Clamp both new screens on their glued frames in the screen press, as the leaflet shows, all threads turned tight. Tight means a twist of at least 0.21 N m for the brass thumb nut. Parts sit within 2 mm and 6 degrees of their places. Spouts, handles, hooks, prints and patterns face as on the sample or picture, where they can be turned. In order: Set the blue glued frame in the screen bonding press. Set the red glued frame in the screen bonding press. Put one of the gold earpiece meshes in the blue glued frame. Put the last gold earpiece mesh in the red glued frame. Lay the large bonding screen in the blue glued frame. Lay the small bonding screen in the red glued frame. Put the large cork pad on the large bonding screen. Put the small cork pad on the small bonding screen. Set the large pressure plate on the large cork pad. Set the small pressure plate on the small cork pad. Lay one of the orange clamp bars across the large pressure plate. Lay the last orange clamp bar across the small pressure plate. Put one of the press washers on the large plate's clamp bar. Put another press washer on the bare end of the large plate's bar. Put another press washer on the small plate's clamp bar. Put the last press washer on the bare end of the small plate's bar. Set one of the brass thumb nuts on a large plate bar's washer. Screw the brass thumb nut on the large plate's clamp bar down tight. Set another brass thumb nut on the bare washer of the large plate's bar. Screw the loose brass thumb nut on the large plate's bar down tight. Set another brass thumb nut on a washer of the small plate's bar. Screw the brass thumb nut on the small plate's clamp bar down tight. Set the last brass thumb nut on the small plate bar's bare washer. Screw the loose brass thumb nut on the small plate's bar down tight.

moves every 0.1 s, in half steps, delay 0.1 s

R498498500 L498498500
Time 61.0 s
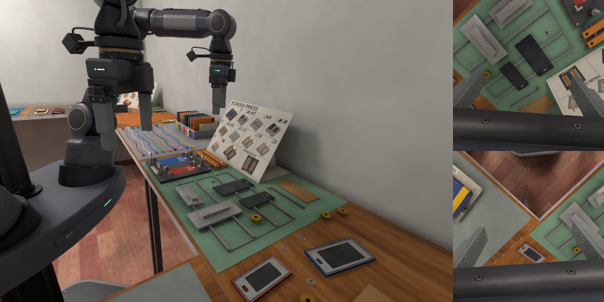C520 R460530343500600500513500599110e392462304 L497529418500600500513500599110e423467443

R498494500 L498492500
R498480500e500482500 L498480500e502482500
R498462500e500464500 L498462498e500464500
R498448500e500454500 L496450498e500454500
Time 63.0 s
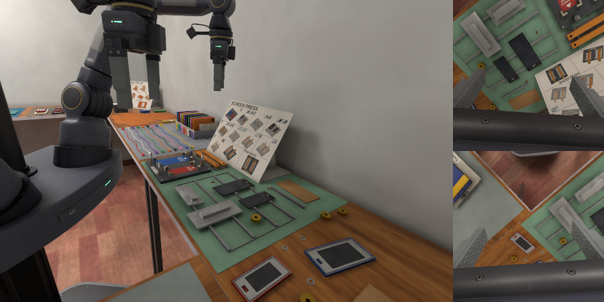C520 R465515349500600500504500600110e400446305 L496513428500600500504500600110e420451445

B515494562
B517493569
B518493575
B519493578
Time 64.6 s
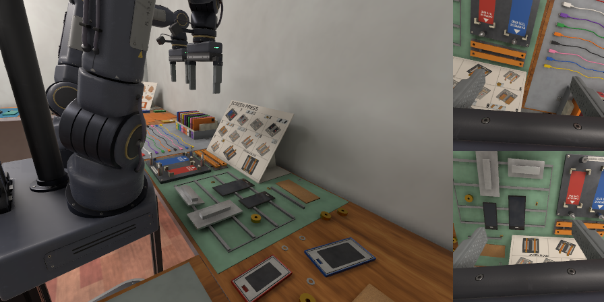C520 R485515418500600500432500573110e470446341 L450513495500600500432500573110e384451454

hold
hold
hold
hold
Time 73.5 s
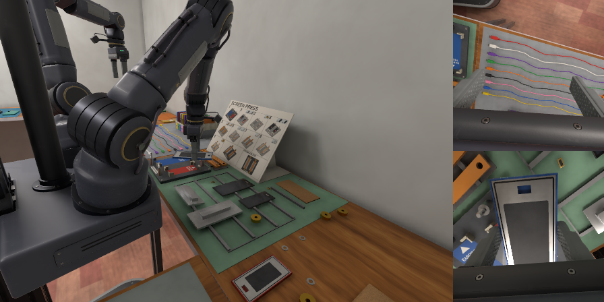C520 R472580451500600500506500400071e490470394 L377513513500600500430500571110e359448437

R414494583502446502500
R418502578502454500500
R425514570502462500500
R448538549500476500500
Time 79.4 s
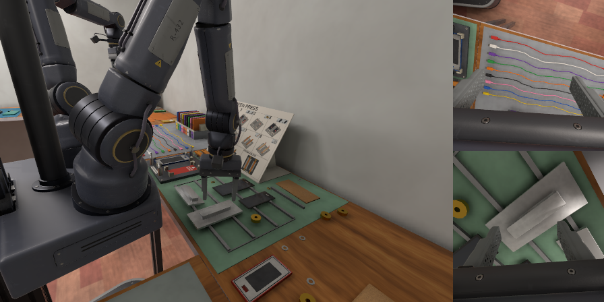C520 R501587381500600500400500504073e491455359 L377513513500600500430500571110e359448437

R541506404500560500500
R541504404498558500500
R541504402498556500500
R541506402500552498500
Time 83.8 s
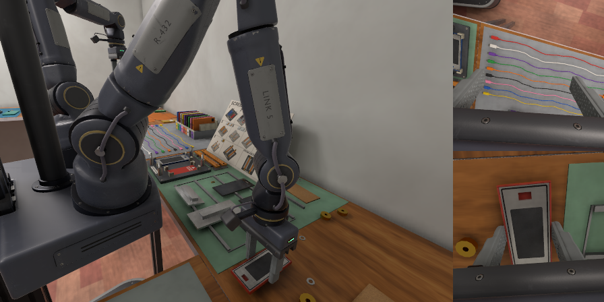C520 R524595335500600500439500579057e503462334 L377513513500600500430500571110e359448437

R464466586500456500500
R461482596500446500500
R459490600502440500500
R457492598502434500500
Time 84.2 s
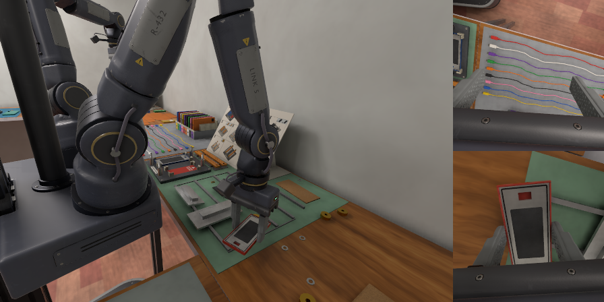C520 R517588353500600499416501555057e495456341 L377513513500600500430500571110e359448437

R457492594500430500500
R459492590500430500500
R458494586500428502500
R458494582502430502500
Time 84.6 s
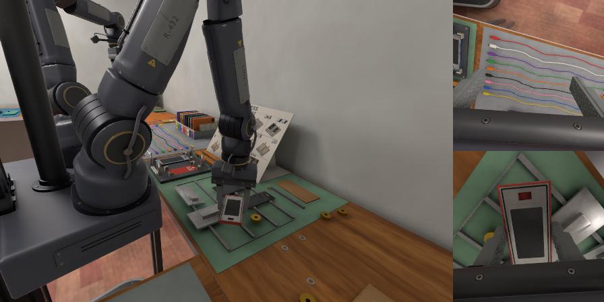C520 R509587374501600499400501506057e493455351 L377513513500600500430500571110e359448437

R458492580502428500500
R458492578502428500500
R458494576500430500500
R456494576500430500500
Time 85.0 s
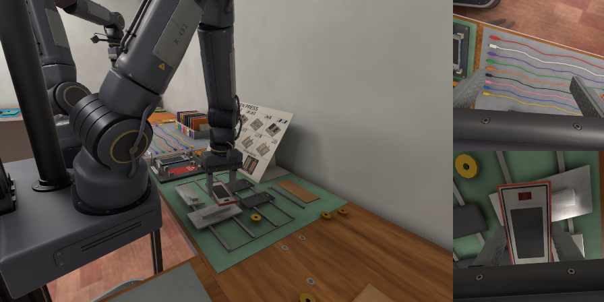C520 R500586391500600500411500455057e493456358 L377513513500600500430500571110e359448437

R456492576502430500500
R454492576502428502500
R454494574500428502500
R452494577500428500500
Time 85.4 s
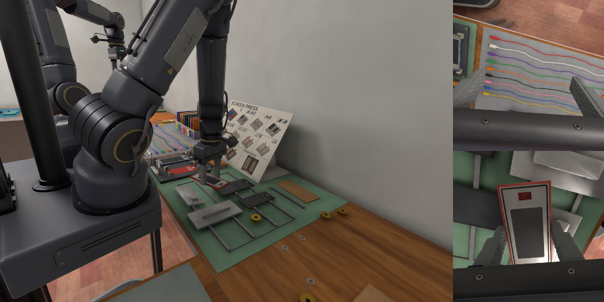C520 R491584408500600500446500416057e493458367 L377513513500600500430500571110e359448437

R448492579502428500500
R446492579502430500500
R442492583500430500500
R438492587500432500500e489528563
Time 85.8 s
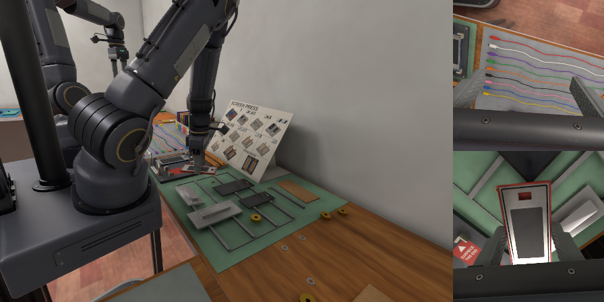C520 R480583425501600500496500400057e494462377 L377513513500600500430500571110e359448437

R433492592502432500500
R432498588502438500500
R436508581500448500500
R449526563500464502500
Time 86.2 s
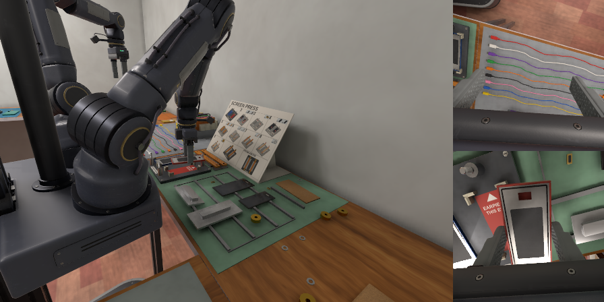C520 R466583445501600500543500410057e491469391 L377513513500600500430500571110e359448437

R466542542502478502500
R483542521502488500500
R494532506
R500516500
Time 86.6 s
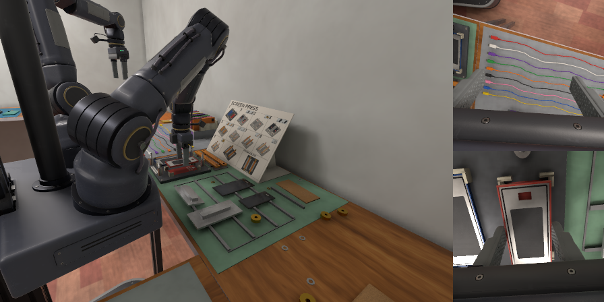C520 R459591453500600500556499417057e488478403 L377513513500600500430500571110e359448437

hold
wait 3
R500498496
R502498494
hold
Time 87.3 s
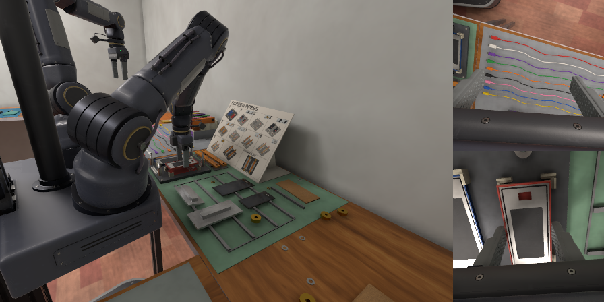C520 R459592453501600500556500417057e488479404 L377513513500600500430500571110e359448437

hold
hold
R500506496
R500514496
R502522496502500502500
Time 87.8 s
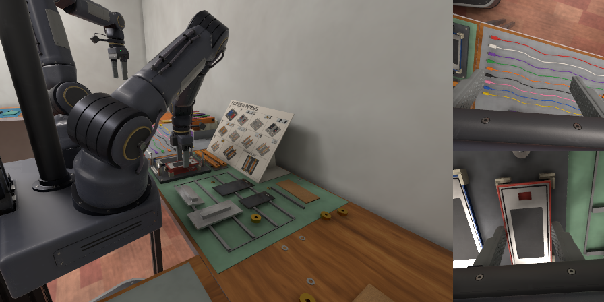C520 R460592453501600500556500417057e488479404 L377513513500600500430500571110e359448437

R502524496
R502520496
R500512498
hold
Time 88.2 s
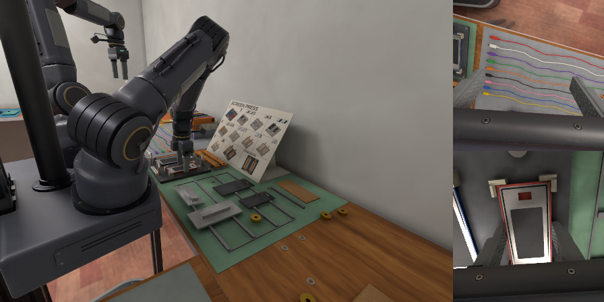C520 R460597453500600501556501417057e488482406 L377513513500600500430500571110e359448437

R500500498
hold
hold
R500500498500500500510
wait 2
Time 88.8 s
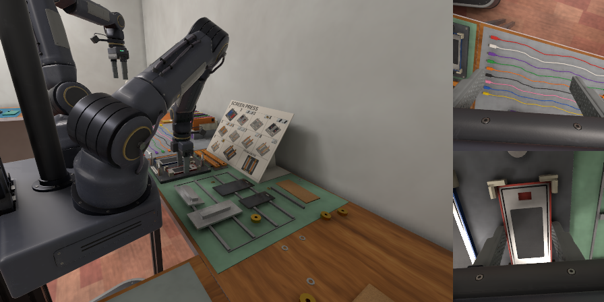C520 R460598453500600501556501417057e488482406 L377513513500600500430500571110e359448437

hold
hold
hold
R500484498
R502468496500500500460
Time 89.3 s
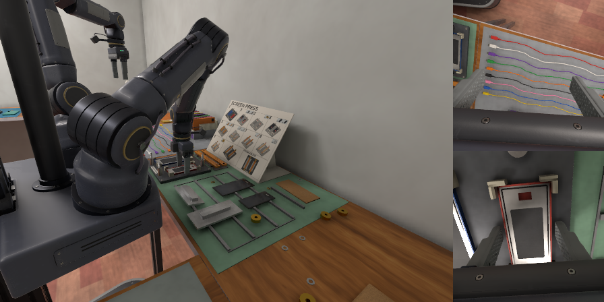C520 R460598453500600501556501417067e488483406 L377513513500600500430500571110e359448437

R512446493500506500460
R525432489500516500460
R547438484500532500500
R565460477500548500460
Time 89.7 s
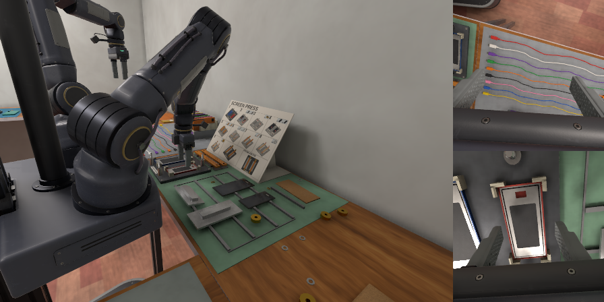C520 R463588452500600501551501414063e490476400 L377513513500600500430500571110e359448437

R577484472500564500500
R577498472500572500500
R573504474500574500500
R571506474498576500500
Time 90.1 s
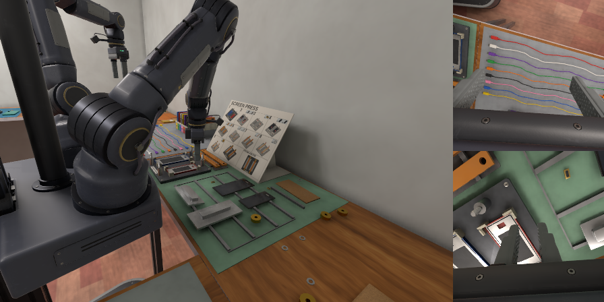C520 R478583447500600501510501401023e494471391 L377513513500600500430500571110e359448437

R567508477500574500500
R565506477500576500500
R561504477500574500500
R561504479500576500500
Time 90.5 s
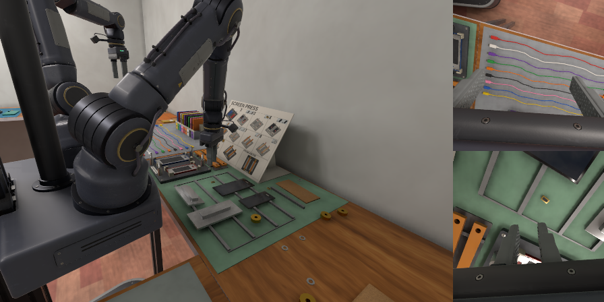C520 R492585442500600500456500410023e496470387 L377513513500600500430500571110e359448437

R559506479500576500500
R561506479500576500500
R561506479500576500500
R559504479500574500500
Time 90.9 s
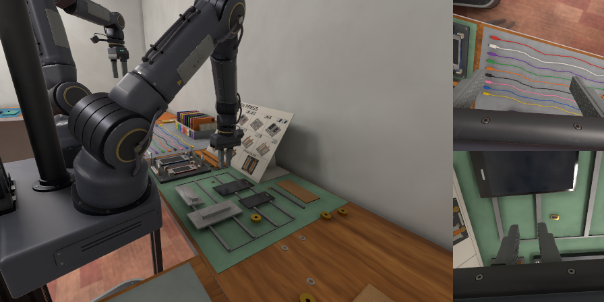C520 R505586437500600500414500448023e497469385 L377513513500600500430500571110e359448437

R561504477500574500500
R565506477500576500500
R567508475500576500500
R569508474500576500500
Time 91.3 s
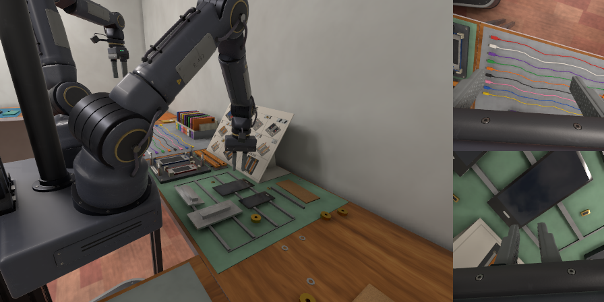C520 R518588433500600500400500501023e499470385 L377513513500600500430500571110e359448437

R577508472500576500500
R579510472500572500500
R573518474500558500500
R563526479500544498500
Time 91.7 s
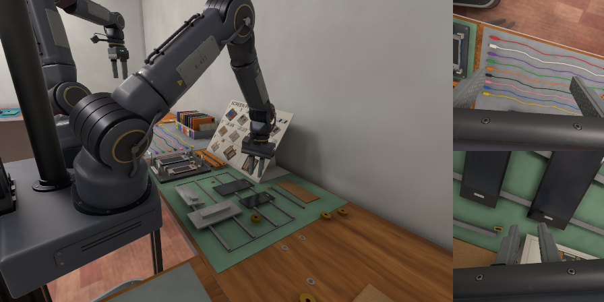C520 R534590428500600500416499554023e502474385 L377513513500600500430500571110e359448437

R539530486500526498500
R520526491500512500500
R506516496
hold
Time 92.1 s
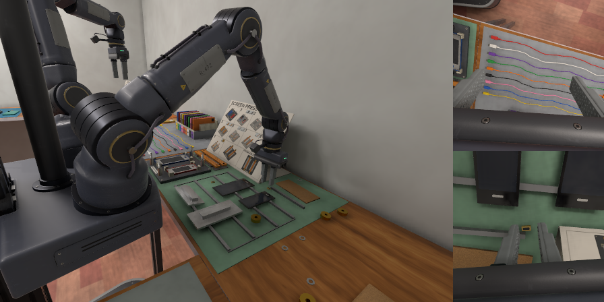C520 R544596425500600500430500572023e507479386 L377513513500600500430500571110e359448437

hold
hold
hold
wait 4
R500510498
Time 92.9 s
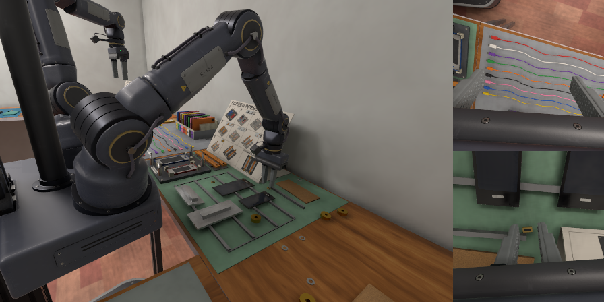C520 R544596425500600500430500572023e507480386 L377513513500600500430500571110e359448437

R502522498
R502524498
R502516498
R500508498
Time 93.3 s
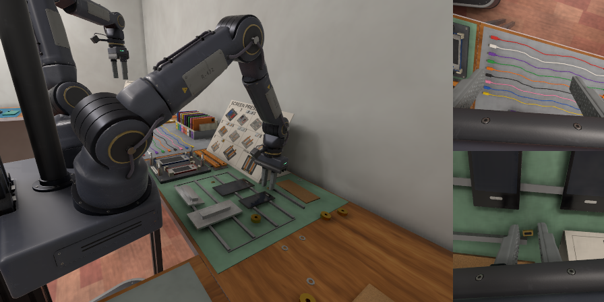C520 R544600425500600500430500572023e508482387 L377513513500600500430500571110e359448437

hold
hold
R500498498500502500488
hold
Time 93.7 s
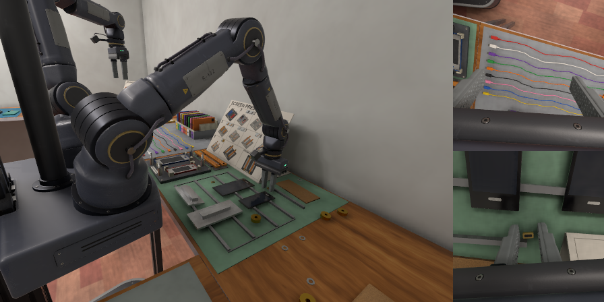C520 R544601425500600500430500572023e508483388 L377513513500600500430500571110e359448437

hold
hold
hold
hold
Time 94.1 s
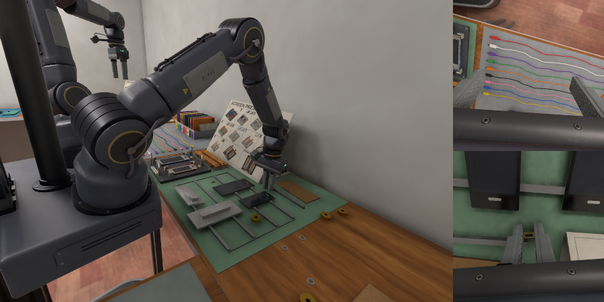C520 R544601425500600500431500572014e508483388 L377513513500600500430500571110e359448437

hold
R498500498500500500497
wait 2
R498488498
R494474498
R478454503
R456444508
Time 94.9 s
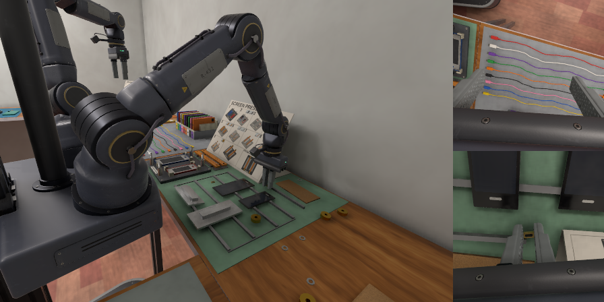C520 R543598425500600500431500572014e507481387 L377513513500600500430500571110e359448437

R427450516500502500500
R401466521500504500500
R389480526500504500500
R387486530500504500500
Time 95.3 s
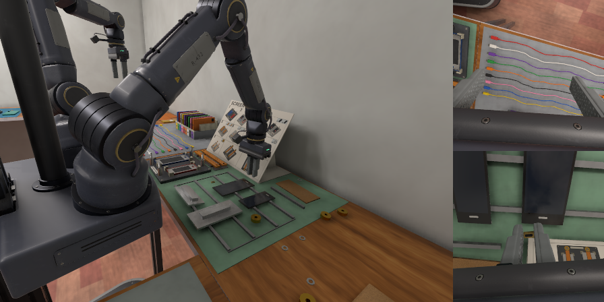C520 R526589429500600500432500574014e498471387 L377513513500600500430500571110e359448437

R386490538500506500500
R388490544500506500500
R392490550500506500500
R397490555500506502500
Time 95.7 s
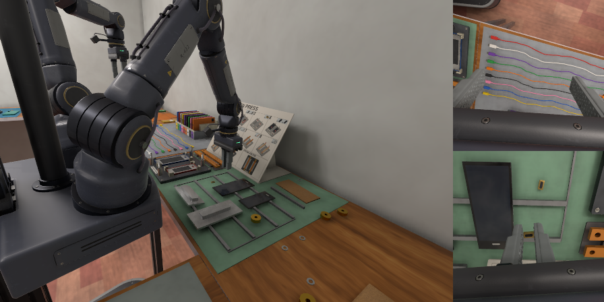C520 R502586438501600500435500576014e484466393 L377513513500600500430500571110e359448437

R399490561500506502500
R403488567500506500500
R406488575500506500500
R412488579502506500500
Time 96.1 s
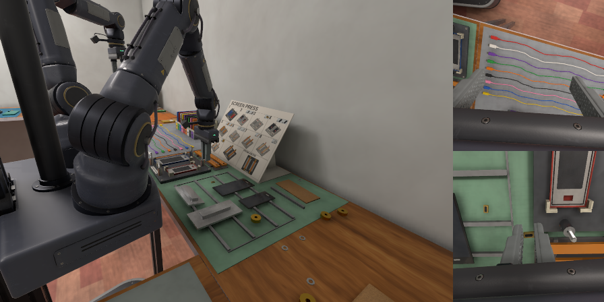C520 R481584452501600500439501579014e470467401 L377513513500600500430500571110e359448437

R418490582502506500500
R422490586500506502500
R428498588500504502500
R436508583502504500500
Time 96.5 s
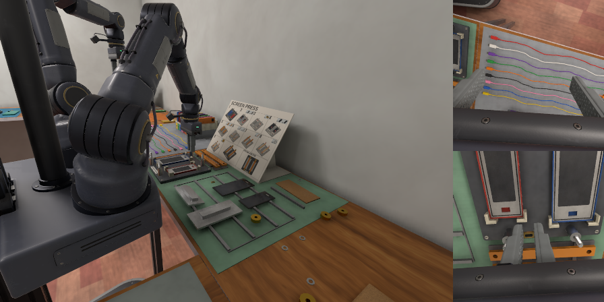C520 R464582471500600499442501582014e458473410 L377513513500600500430500571110e359448437

R449530565
R466546542
R483546521
R496532506
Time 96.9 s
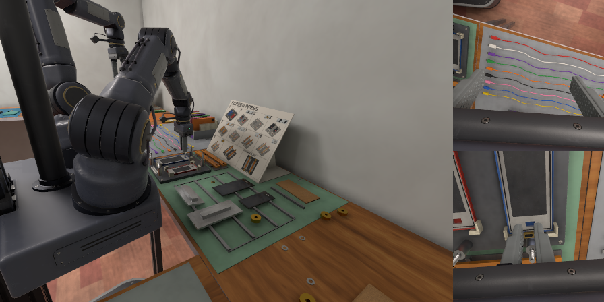C520 R455590484501600500444501583014e451485419 L377513513500600500430500571110e359448437

R500516498
hold
hold
hold
hold
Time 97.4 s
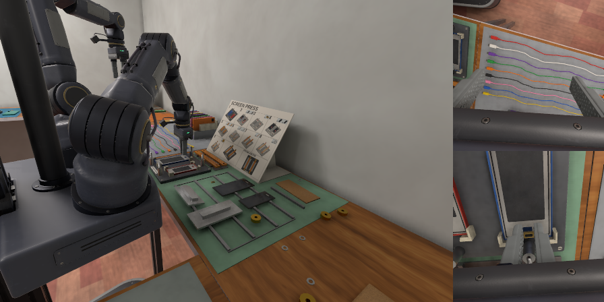C520 R454593484500600500444500583014e451488420 L377513513500600500430500571110e359448437

hold
hold
R502498498
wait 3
R502506496
R504512494500500502500
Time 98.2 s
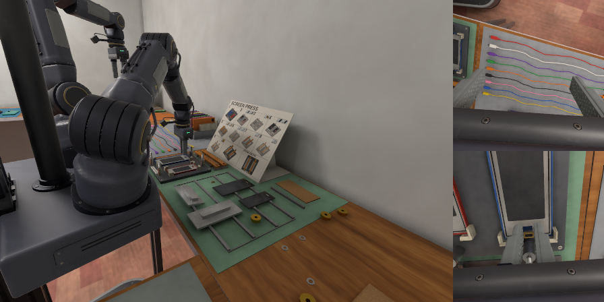C520 R455593484500600500444500583014e451488420 L377513513500600500430500571110e359448437

R504514494
R502512496
R500510498
R500508498
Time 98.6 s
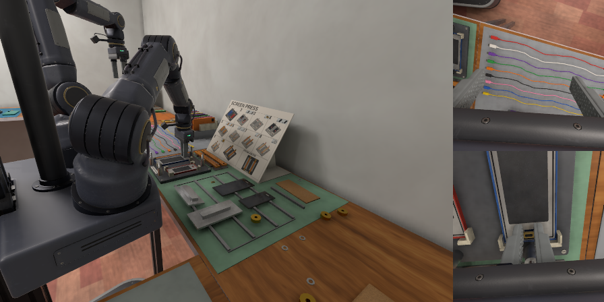C520 R455596483499600500443500583014e452489421 L377513513500600500430500571110e359448437

hold
hold
R500500498500500500505
hold
hold
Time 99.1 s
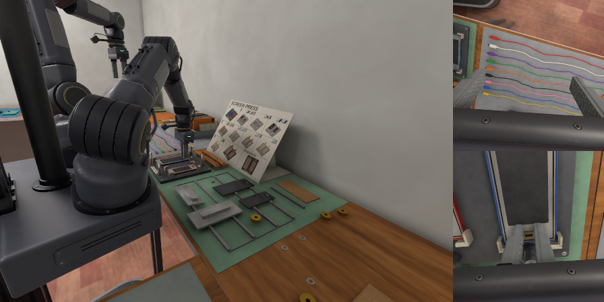C520 R455597484499600500444500583014e452490421 L377513513500600500430500571110e359448437

hold
hold
hold
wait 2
R500486496
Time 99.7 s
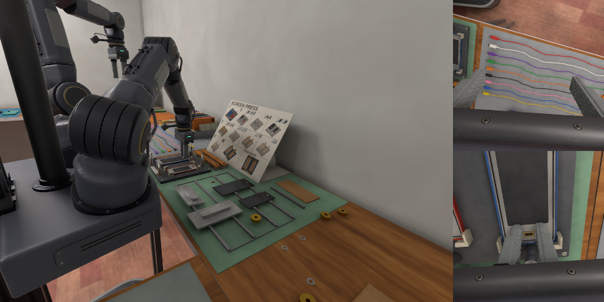C520 R455597484499600500444500583019e452490422 L377513513500600500430500571110e359448437

R500470494500500500504
R505448486500496500500
R511436471500490500500
R517444447500476500500
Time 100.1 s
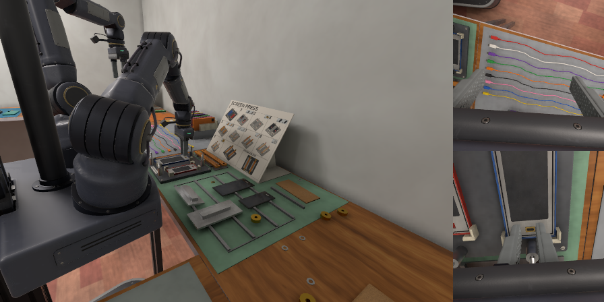C520 R456591482500600500443500582019e452486419 L377513513500600500430500571110e359448437

R526464425500460500500
R535488410500444500500
R543504406500434500500
R547512407500428500500
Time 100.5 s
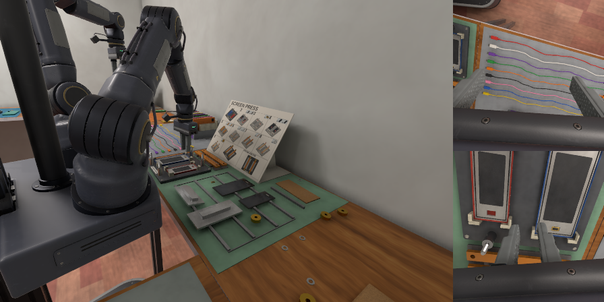C520 R461584469500600500423500564023e459473410 L377513513500600500430500571110e359448437

R552514417500428498500
R558512425500428498500
R568512426500426500500
R578514430500428500500
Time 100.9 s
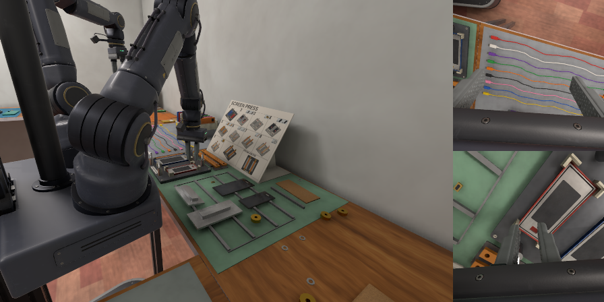C520 R472587451500600500401500516023e472467401 L377513513500600500430500571110e359448437

R581518438500434500500
R575524446498446500500
R562530455498462500500
R537530472500480498500
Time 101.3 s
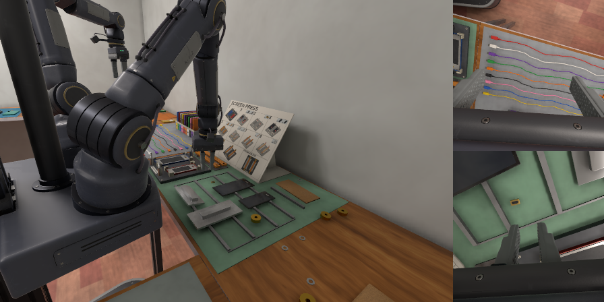C520 R488591437500600500405500468023e488468392 L377513513500600500430500571110e359448437

R517526485500492498500
R504516494
hold
hold
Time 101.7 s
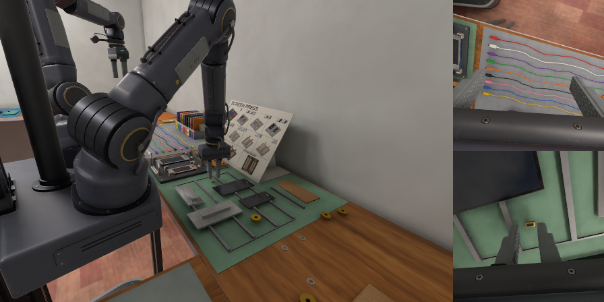C520 R493596434500600500409500459023e492471393 L377513513500600500430500571110e359448437

hold
R498510498502498500500
R496520498502496502500
R498522498
R500516498
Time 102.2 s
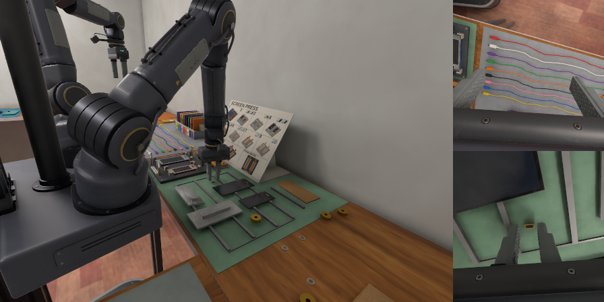C520 R493599434500600500409500458023e492472394 L377513513500600500430500571110e359448437

R500508498
R500508498500500500489
hold
hold
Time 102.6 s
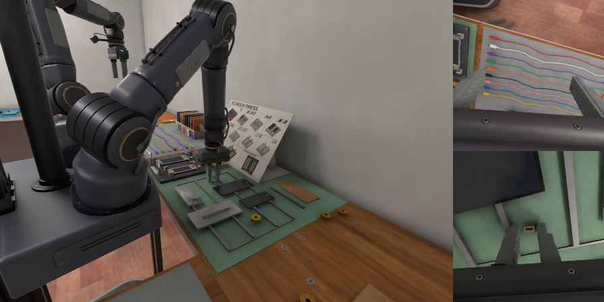C520 R493600434500600501410500457022e492473395 L377513513500600500430500571110e359448437

hold
hold
R498502498
hold
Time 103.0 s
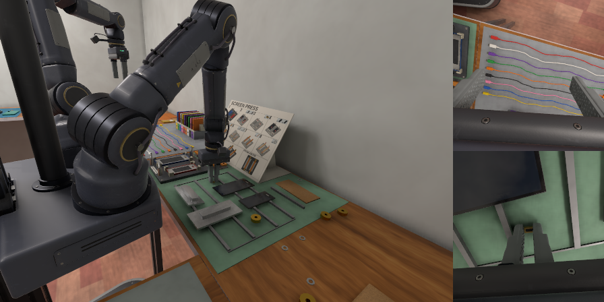C520 R493601434500600500410500457011e493474395 L377513513500600500430500571110e359448437

hold
R498494498500506500500
R498484498500514500510
R500472498500528500500
R502462498500542500500
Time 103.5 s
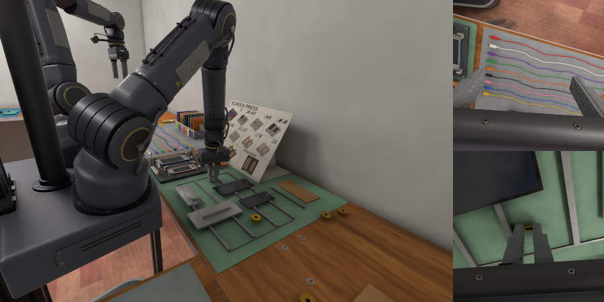C520 R493599434500600500408500462011e492473395 L377513513500600500430500571110e359448437

R500456498500554500500 L500498496
R498456498500558500500e465468488
R500466498500550500500
R500478498500538500500
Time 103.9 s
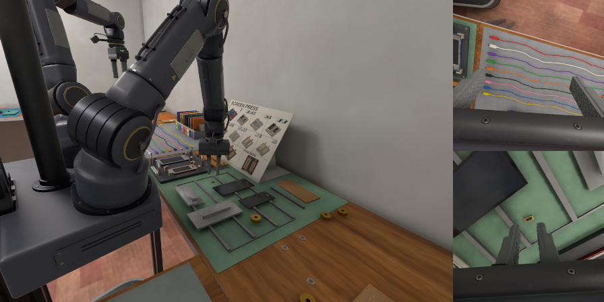C520 R493591434500600500400500497021e486466391 L377513513500600500430500571110e359448437

R500496498500530500500
R500512498500530500500
R500528498500536500500
R500534500500540500500
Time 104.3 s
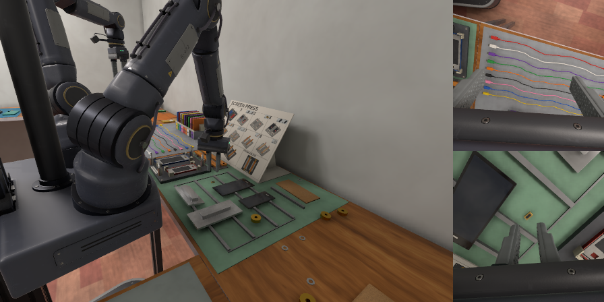C520 R493590434500600500403500523021e483465392 L377513513500600500430500571110e359448437

R500530498500532500500
R500520498500520500500
R500510498
hold
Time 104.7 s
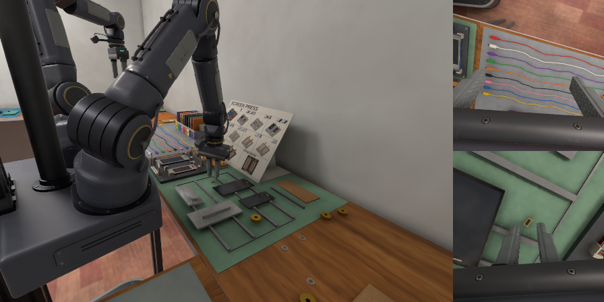C520 R493596434500600500411500545021e482469397 L377513513500600500430500571110e359448437

R500500498
hold
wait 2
R500508496
R500518494
